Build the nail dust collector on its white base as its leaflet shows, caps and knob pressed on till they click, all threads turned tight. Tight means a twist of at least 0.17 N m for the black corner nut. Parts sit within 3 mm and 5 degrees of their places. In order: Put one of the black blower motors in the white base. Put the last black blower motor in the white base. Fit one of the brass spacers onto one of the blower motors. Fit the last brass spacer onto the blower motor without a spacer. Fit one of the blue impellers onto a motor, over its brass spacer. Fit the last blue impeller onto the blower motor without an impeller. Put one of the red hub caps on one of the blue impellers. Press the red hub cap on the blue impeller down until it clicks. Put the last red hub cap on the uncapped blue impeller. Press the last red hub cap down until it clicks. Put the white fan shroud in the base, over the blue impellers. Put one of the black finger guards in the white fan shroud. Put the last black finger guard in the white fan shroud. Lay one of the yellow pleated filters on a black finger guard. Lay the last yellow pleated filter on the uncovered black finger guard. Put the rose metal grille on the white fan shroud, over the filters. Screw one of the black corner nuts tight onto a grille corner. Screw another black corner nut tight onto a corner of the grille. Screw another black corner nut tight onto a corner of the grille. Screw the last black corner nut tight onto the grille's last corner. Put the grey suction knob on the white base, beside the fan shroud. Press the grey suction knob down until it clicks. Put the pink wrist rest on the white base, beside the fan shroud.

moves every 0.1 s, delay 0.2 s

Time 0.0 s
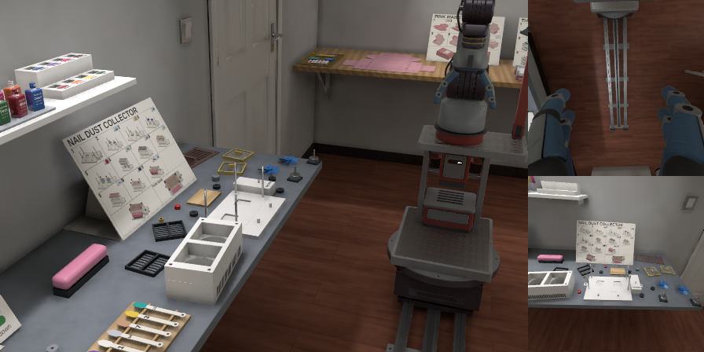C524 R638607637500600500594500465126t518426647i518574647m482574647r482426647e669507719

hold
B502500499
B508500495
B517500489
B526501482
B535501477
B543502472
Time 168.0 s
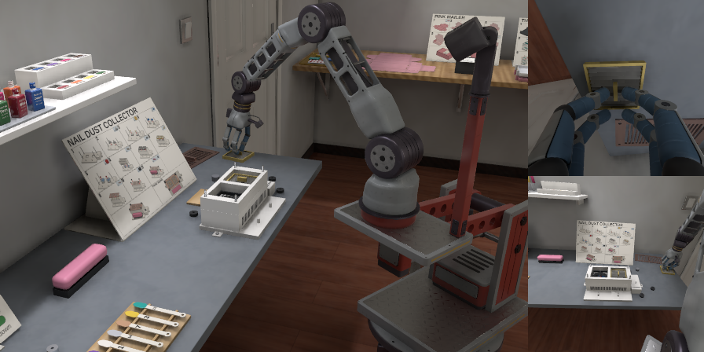C524 R471675722482598510453500412017t518484646i518516646m482516646r482484647e538558664

hold
Rt500503500i500497500m500497500r500504500
Rt500505500i500496500m500495500r500505500
Ri500496500r500506500
Rt500505500i500495500m500495500r500506500
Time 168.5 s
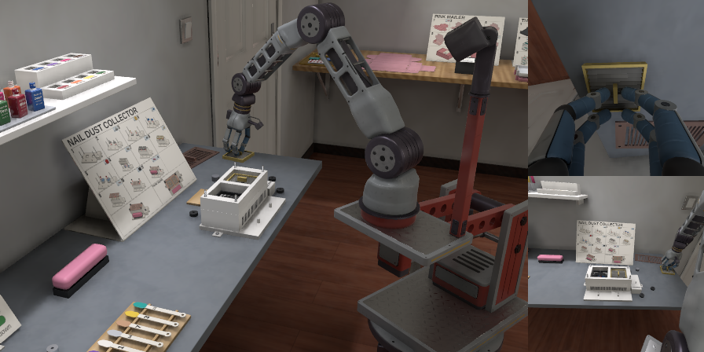C524 R471676722482598510453500412014t518485646i518515646m482515647r482486647e537559665

Rt500505500i500496500m500495500r500506500
Rt500505500i500495500m500495500r500506500
Rt500499500i500500501m500495500
Rt500503498i500496498m500497498r500504497
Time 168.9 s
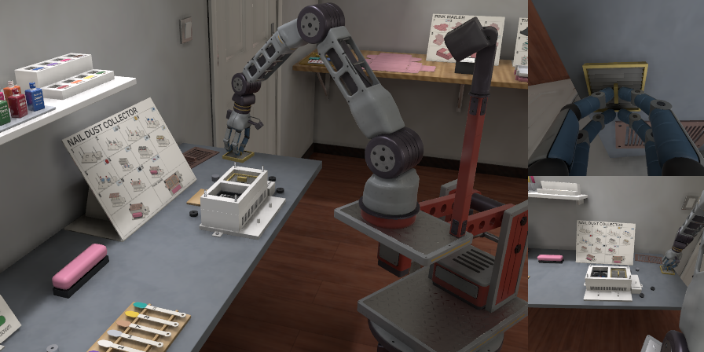C524 R471676722482598510453500412004t518491647i518511647m482509647r482493647e537559665

Rt500506497i500491496m500492496r500509495
Rt500510496i500487494m500488494r500513493
Rm500488494
hold
Ri500487494
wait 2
R500492499
R500483495
R500473484500499500500
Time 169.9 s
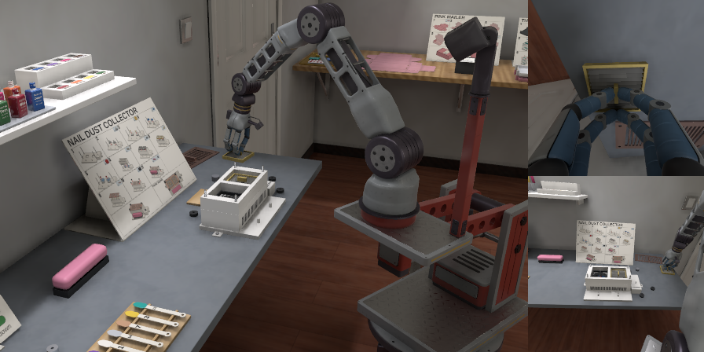C524 R471676722482598510453500412001t518492646i518509646m482506646r482495646e537559665

R499469470
R499466456500498500500
R499466447500498500500
R500468442500498500500
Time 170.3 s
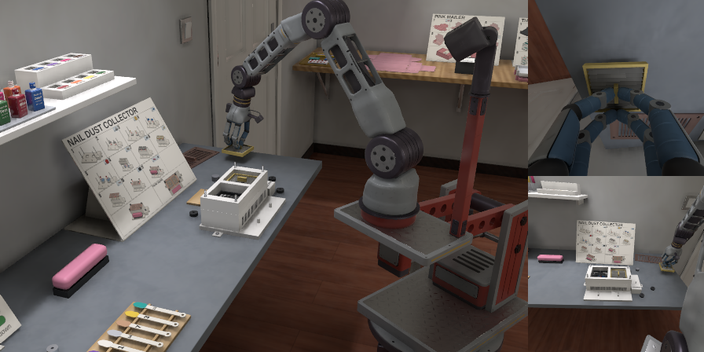C524 R471667716482598510453500412001t518492646i518509646m482506646r482495646e541553659

R499469441499498500500
R499471441499498500500
R499472440499498500500
R499476438500497499500
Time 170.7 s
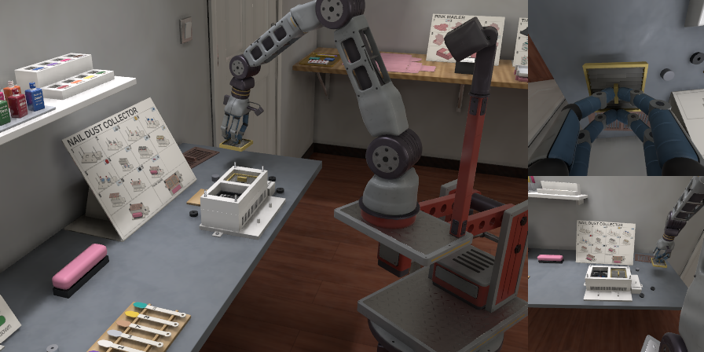C524 R470654694482598510456501410001t518492646i518509646m482506646r482495646e549544644

R499479437
R499484436499498500500
R500487435499498500500
R499493434499497500500
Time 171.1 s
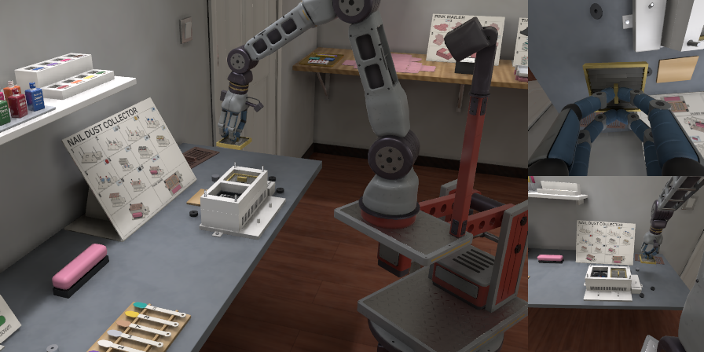C524 R470644669482598510459501409001t518492646i518509646m482506646r482495646e558539631

R499497434499497500500
R499502434499497500500
R499505434
R499508434499497500500
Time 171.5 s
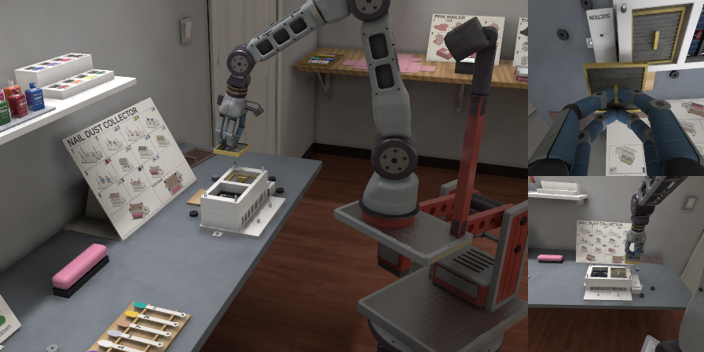C524 R470641643481598509462501408001t518492646i518509646m482506646r482495646e564536623

R499509436
R500511441499498500500
R499512449499498500500
R499513464
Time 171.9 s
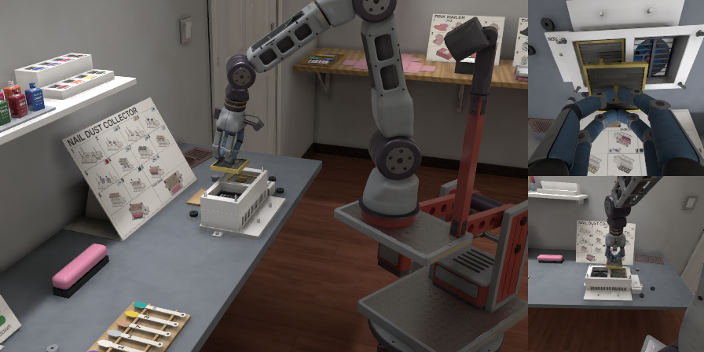C524 R469643617481598508465501406001t518492646i518509646m482506646r482495646e564537617

R499513479
R500509491
hold
R500500500
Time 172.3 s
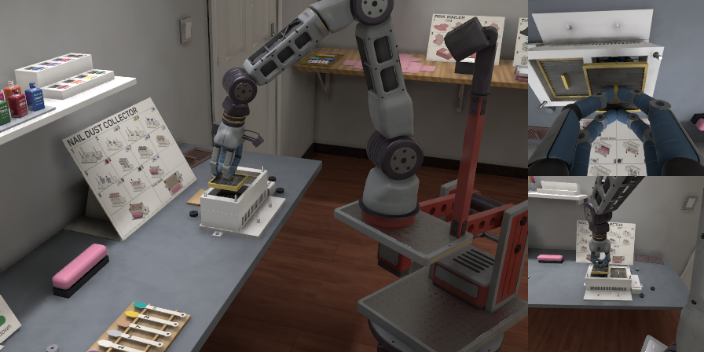C524 R469648601481598507466500406001t518492646i518509646m482506646r482495646e560538613

hold
hold
R500500500501500500500
R500501500504500501500
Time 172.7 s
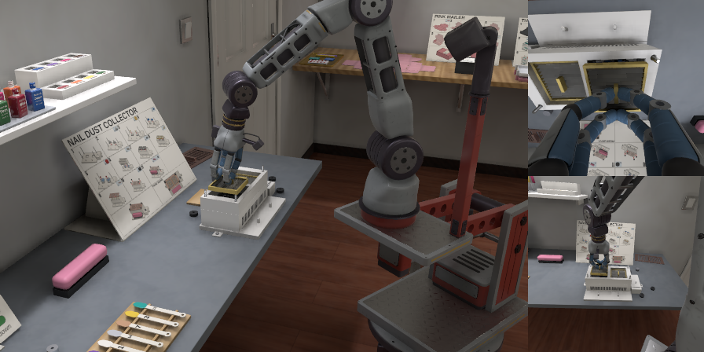C524 R469649600481598507466500406001t518492646i518509646m482506646r482495646e559538613

R499502499506500501500
R499502499506500502500
R499502499505500501500
R500503499
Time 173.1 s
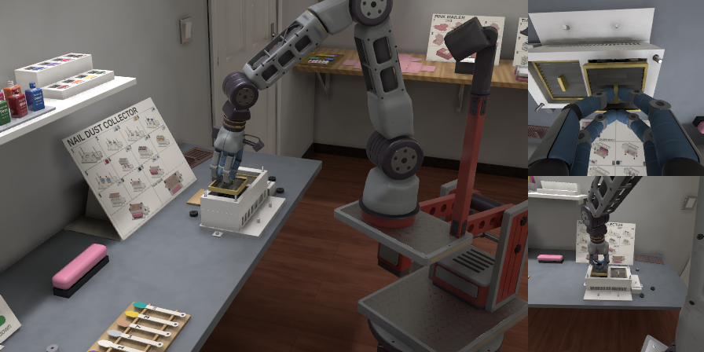C524 R469650601480597511466504406001t518492646i518509646m482506646r482495646e559538612

R500504499
R500504500
R501503499
R502502497
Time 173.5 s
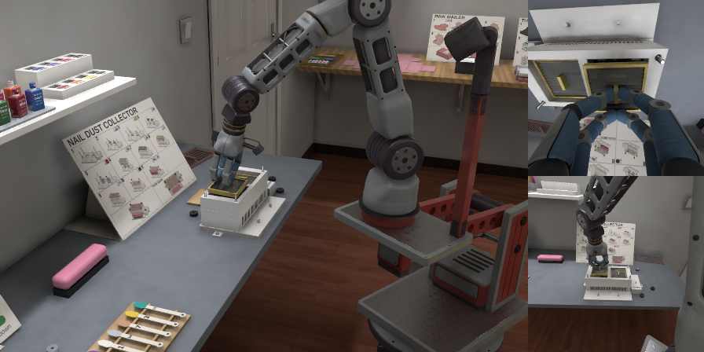C524 R469651600479597515466508406001t518492646i518509646m482506646r482495646e558538611

R503501497
R501502499498500500500
R500503501497500499500
R499504501496500498500
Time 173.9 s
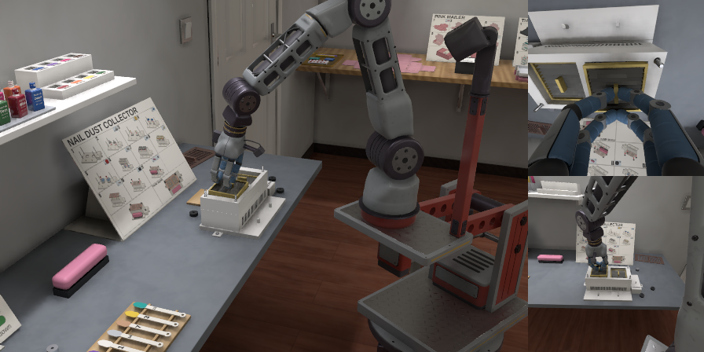C524 R469652599479597515466508406001t518492646i518509646m482506646r482495646e558538610

R499505501496500498500
R499505502496500498500
R499505502497500499500
R499505501498500499500
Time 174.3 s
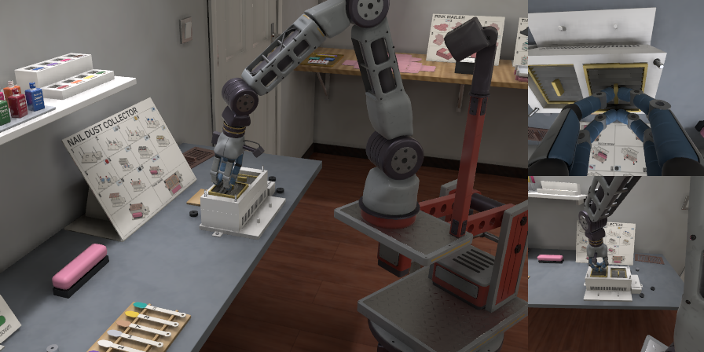C524 R469653600481598511466504406001t518492646i518509646m482506646r482495646e557539611

R500505501
R500505501
R500505500
R500506500
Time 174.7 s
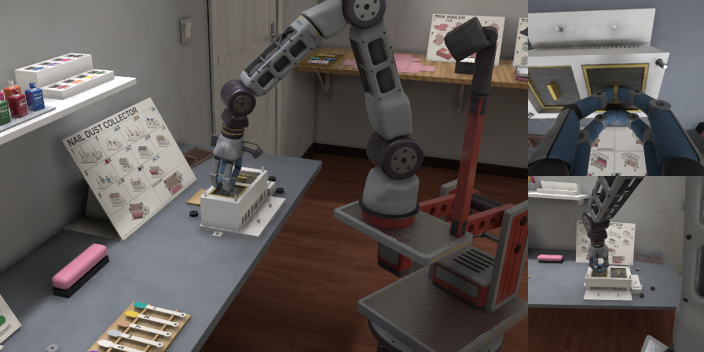C524 R469655600482598508466501406001t518492646i518509646m482506646r482495646e555539611

R500506500
R500506501
R499505500
hold
